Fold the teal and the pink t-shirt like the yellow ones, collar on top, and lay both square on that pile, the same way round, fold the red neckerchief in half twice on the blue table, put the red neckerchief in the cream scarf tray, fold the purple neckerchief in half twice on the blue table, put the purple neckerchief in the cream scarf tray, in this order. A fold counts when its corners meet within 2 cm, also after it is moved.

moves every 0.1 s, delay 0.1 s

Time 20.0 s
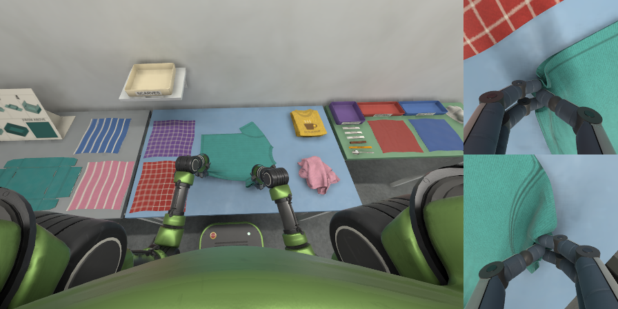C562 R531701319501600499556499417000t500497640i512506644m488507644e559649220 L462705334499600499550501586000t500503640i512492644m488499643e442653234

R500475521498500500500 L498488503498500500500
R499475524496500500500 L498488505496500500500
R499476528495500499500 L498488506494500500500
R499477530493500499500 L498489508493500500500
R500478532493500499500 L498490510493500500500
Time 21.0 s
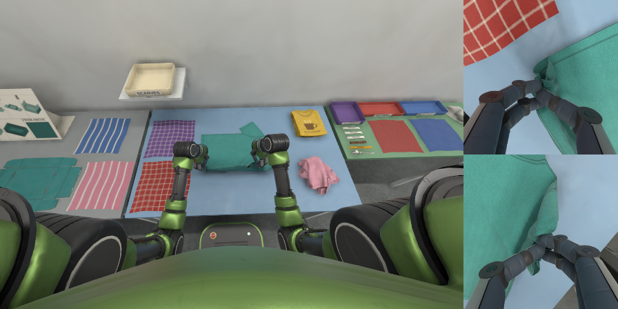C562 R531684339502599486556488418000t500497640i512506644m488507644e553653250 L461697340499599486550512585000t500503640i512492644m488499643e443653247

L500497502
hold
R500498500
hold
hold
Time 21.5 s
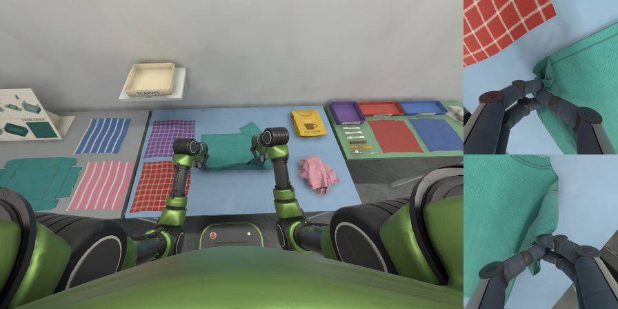C562 R531683342502599484556486418000t500497640i512506644m488507644e552653256 L461697341499599485550514585000t500503640i512492644m488499643e444653249

hold
hold
hold
R500500498
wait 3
R500500504499500500500 L499500501499500500500
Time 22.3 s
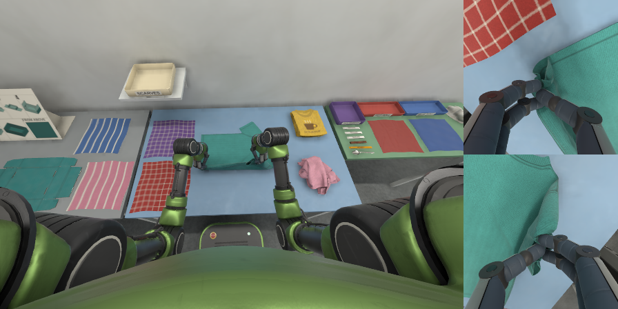C562 R531683342502599484556486418000t500497640i512506644m488507644e552653256 L461697341499599485550514585000t500503640i512492644m488499643e444653249

R499502510 L499500503498500500500
R499504516497500500500 L499500506497500500500
R499506520497500500500 L499500508496500500500
R500508522496500500500 L499500509496500500500
R500509523496500500500 L499501509495500499500
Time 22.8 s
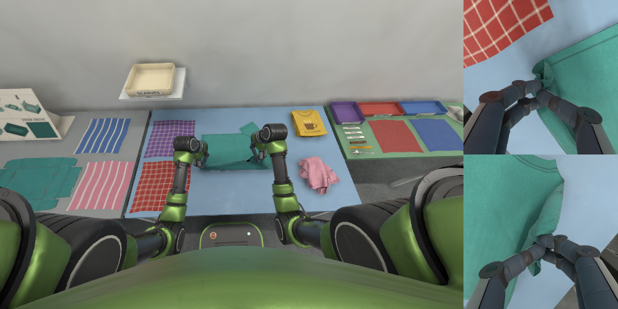C562 R531684347502598481556484419000t500497640i512506644m488507644e551652261 L460697343499598481550517585000t500503640i512492644m488499643e444653252

R500511524495500500500 L499502509495500499500
R499512525495500500500 L499503508495500500500
R499514525495500499500 L499503509495500500500
R499515523495500499500 L499504508495500500500
R500516521496500500500 L499505507495500500500
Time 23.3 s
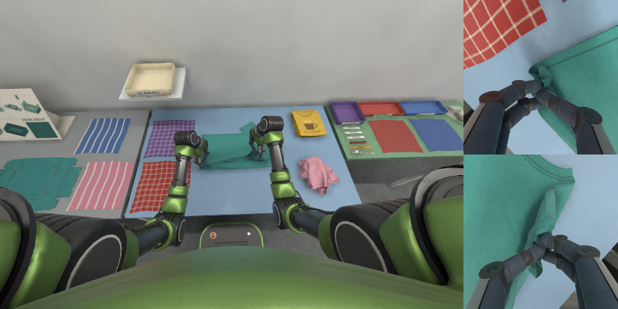C562 R531689357502597474556478420000t500497640i512506644m488507644e550650272 L460698346500597475551522583000t500503640i512492644m488499642e444652259

R500517520496500500500 L499506506496500500500
R500518518496500500500 L499506506496500500500
R500519517496500500500 L499507506496500500500
R500519515497500500500 L500508505
R500519513497500500500 L500508504497500500500
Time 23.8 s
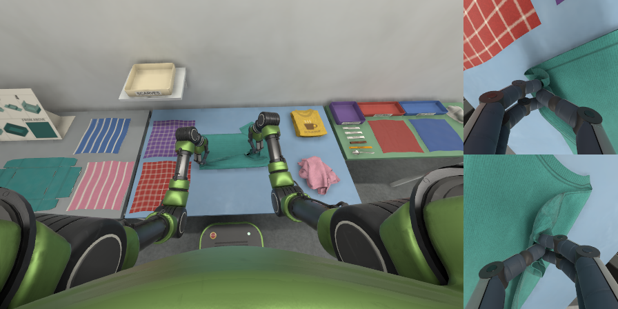C562 R531696364502595468556473422000t500497640i512506644m488507644e549647281 L460701349500595469551527582000t500503640i512492644m488499642e445650265

R500518510 L500508503497500500500
R500517508498500500500 L500508502
R500516507498500500500 L499508502498500500500
R500513506 L500507501498500500500
R500509503
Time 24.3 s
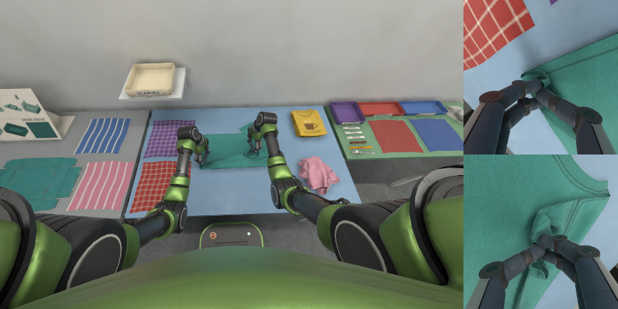C562 R531703368502594465556470423000t500497640i512506644m488507644e549644287 L460704350500594465551530581000t500503640i512492644m488499642e445650268

hold
L500500499
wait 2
R500500499
R500498497 L500499499
R500494493 L500498498
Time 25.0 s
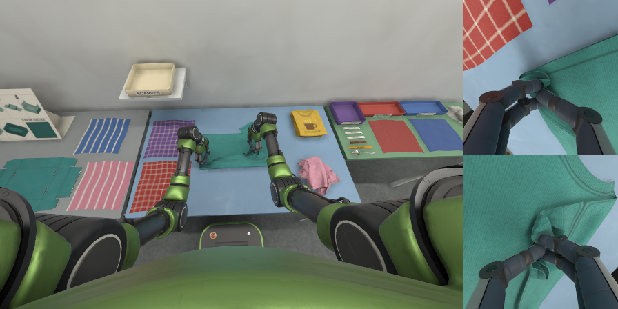C562 R531705369502594465556469423000t500497640i512506644m488507644e549643289 L460705350500593464551531580000t500503640i512492644m488499642e445649269

R500489488501500500500 L500496496501500500500
R500487485 L500495495502500500500
R500486483502500500500 L500495494503500500500
R500487483502500500500 L500496494
R500488485503500500500 L500496495503500500500
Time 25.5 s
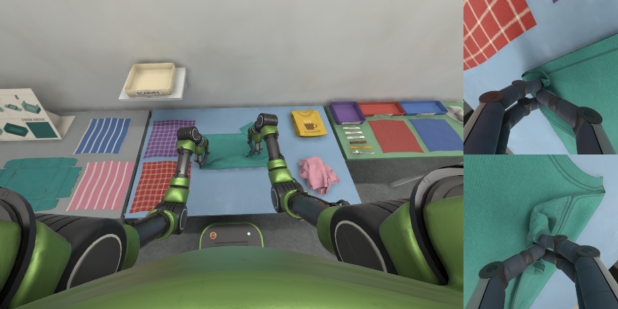C562 R531701365502594466556471422000t500497640i512505644m488507644e549645284 L460704349500594466551530581000t500503640i512492644m488499642e445650268

R500491488503500500500 L500497496503500500500
R500495491503500500500 L500498497503500500500
R500499495503500500500 L500499497503500500500
R500503498 L500501498503500500500
R501506500502500500500 L500502499503500500500
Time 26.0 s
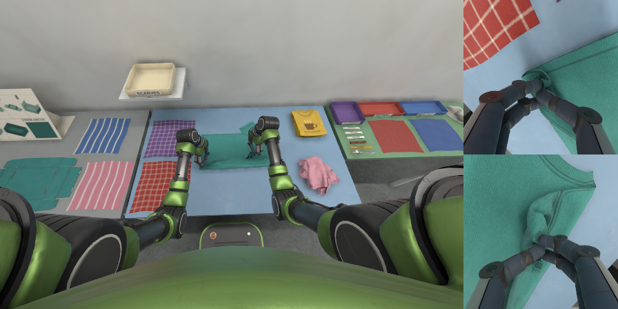C562 R531699361502595470556474421000t500497640i512505644m488507644e549648278 L460703348500595469551526582000t500503640i512492644m488499642e445651264

R501509502502500500500 L499503499503500500500
R501512504503500500500 L499504499
R500513505 L499504498502500500500
R500513505503500500500 L500504499502499500500
R500511505 L500503499
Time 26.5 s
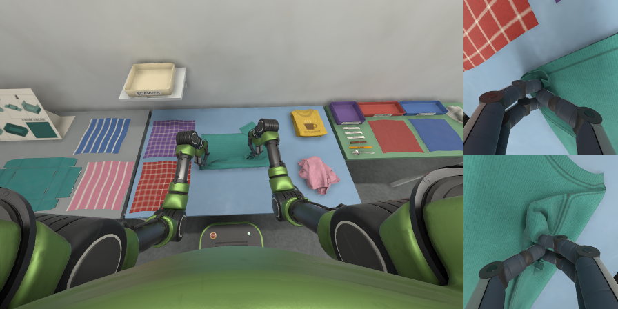C562 R531703362502596473556476421000t500497640i512505644m488507644e550648278 L459705348500596472551524583000t500502640i512492644m488499642e444651262

L500502499
L500501499501500500500
hold
hold
hold
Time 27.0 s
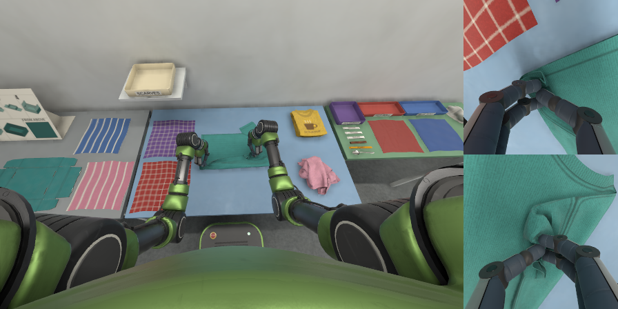C562 R531705364502597474556477420000t500497640i512505644m488507644e550648278 L459705348500597474550523584000t500502640i512492644m488499643e444651261

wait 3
R500499500502500500500 L500499500501500500500
R499499502503500500500t500514492i500486493m500485493 L500498501503500500500t500486492i500516493m500509495
R499498503504500500500t500501500i500498499m500496499 L500498502504500500500t500500501i500505498m500497500
R499498504505500500500t500488505i500509502m500507502 L501498502505500501500t500512505i500494502m500487504
R499497505506500500500t500485505i500512502m500510502 L501498503506500501500t500516505i500491502m500485504
R498498505506500501500t500484505i500511502 L501497503506500501500t500516505m500489503
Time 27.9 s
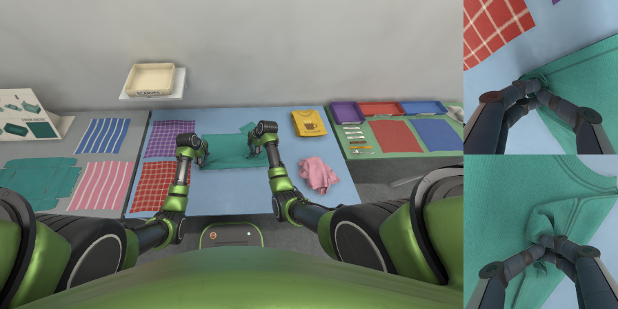C562 R531705365502597477556480419000t500495641i512507645m488508645e550648277 L459705349500597477550520584000t500504641i512491645m488495644e444652260

R498497505506500501500t500489502i500509501m500508501 L501497504506500500500t500511502i500492501m500491501
R498498505506500501500t500495500i500504500 L501497503506500500500t500504500i500496500
R499497506506500500500t500496500i500504500m500505500 L501498504507500500500t500504500i500495500m500494500
R499498506506500500500i500503500m500504500 L500498503507500500500
R498497506507500500500t500496500i500505500m500505500 L500498503507500500500t500504500i500495500m500495500
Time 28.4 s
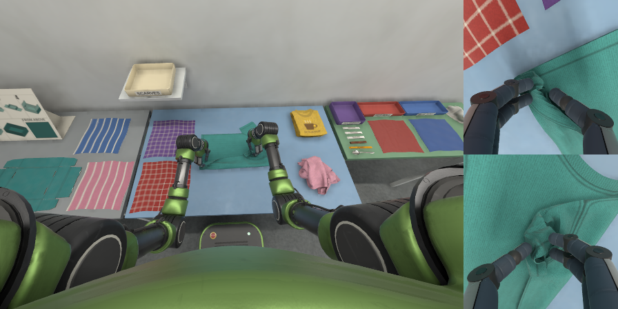C562 R530705367502599485556487418023t500479646i512519646m488519647e550649275 L460704350499599485550513586022t500521646i512481647m488482646e444652257

R498498505507500500500 L500498503506500500500m500496500
R498497505506500500500t500496500i500505500m500504500 L501497503506500500500t500505500i500495500m500495500
R499498505506500500500t500497500m500503500 L501497503506500500500t500503500
R499498505505500500500t500496500i500504500m500504500 L501498503505500500500t500504500i500495500m500496500
R499498504505500500500 L500498503505500500500i500497500m500497500
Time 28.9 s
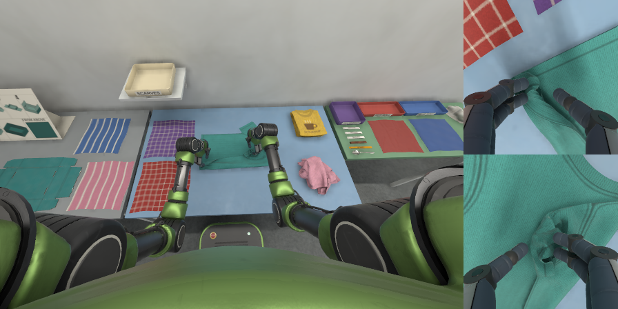C562 R529704370502600494556494417034t500474646i512525647m488525647e550649273 L460704352499600494550506586034t500526646i512475647m488475647e444653255

R499495502 L500495502
R499492501 L500492501
R500488500 L500489500
R500486501 L500486500
R500483501 L500484501
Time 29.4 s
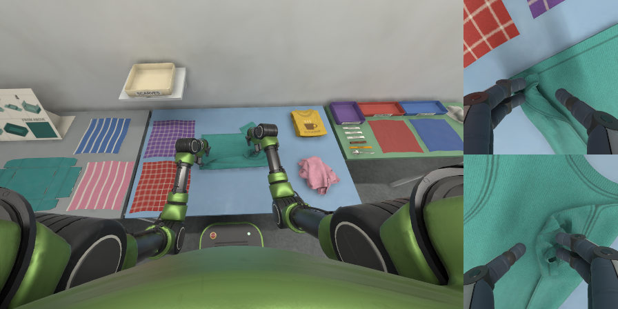C562 R529702372502600498556497417040t500471646i512528647m488528647e550650272 L460702353499600498550502587039t500529646i512472647m488472647e444653253

R500482502 L500481502
R500479503 L500479503
R501478504500501500500 L500478505
R502476507500502500500 L500477509500499500500
R504475510500503500500 L499476514
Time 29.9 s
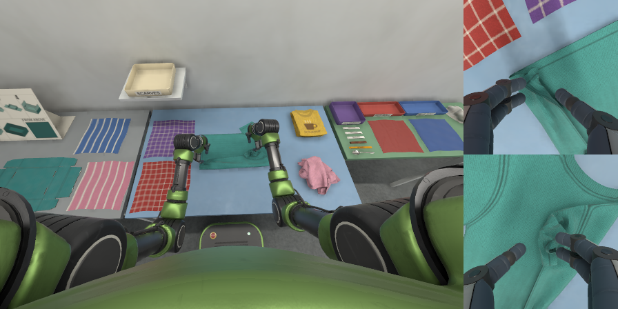C562 R529695373502600498556497417040t500471646i512528647m488528647e550649274 L460695354499600498550502587039t500529646i512472647m488472647e444652255

R506475513500504500500 L499475519500498501500
R507475516500504500500 L499474523500498501500
R507476517500504500500 L499475524500498500500
R507477516501504500500 L499477523500498500500
R506483511 L499483516
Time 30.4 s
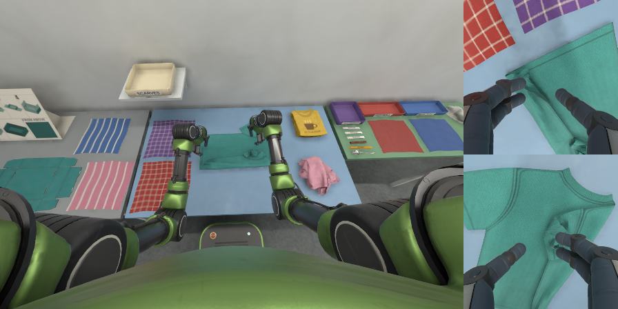C562 R531686378501600498552498415040t500471646i512528647m488528647e549647280 L460686362499600498548502588039t500529646i512472647m488472647e445651264

L499490509
hold
R500498500500500500500
L500499499
hold
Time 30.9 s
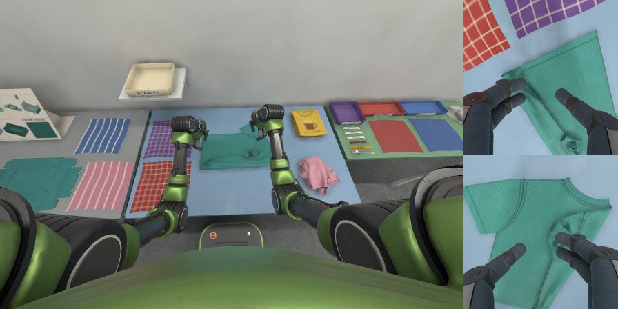C562 R533682381501600498550498413040t500471646i512528647m488528647e549646283 L459682366499600498547502588039t500529646i512472647m488472647e445649268

R500500498
R499502495501500501500 L501502496501500499500
R499505490502500501500 L501505492502500499500
R498508485503500502500 L502510488504499498500
R497512481504500502500 L502513485505499498500
